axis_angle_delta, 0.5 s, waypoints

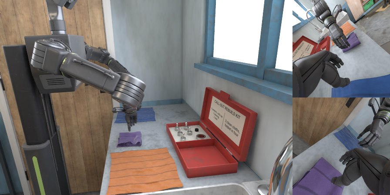R 327 61 59, 0 -3 -100, 3 100 -3, 50, tips 13 8 105, 18 71 105, 3 70 106, -11 71 102, -23 72 92. L 355 230 102, 0 0 -100, -26 97 0, 40, tips 12 -13 104, 18 -65 105, 3 -65 105, -11 -66 102, -23 -68 92. Base. Camera 348 -926 514, 8 96 -28, 99 -9 -5

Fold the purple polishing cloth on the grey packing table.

right position: -0.3 -0.6 -4.5; rotation: -1.00 0.07 0.00 3.4; gripper: 5.0; thumb: 0.0 0.0 0.0; index: 0.0 0.0 0.0; middle: 0.0 0.0 0.0; ring: 0.0 0.0 0.0; little: 0.0 0.0 0.0
left gripper: 4.0; thumb: 0.0 0.0 0.0; index: 0.0 0.0 0.0; middle: 0.0 0.0 0.0; ring: 0.0 0.0 0.0; little: 0.0 0.0 0.0
base: 0.0 0.0 0.0
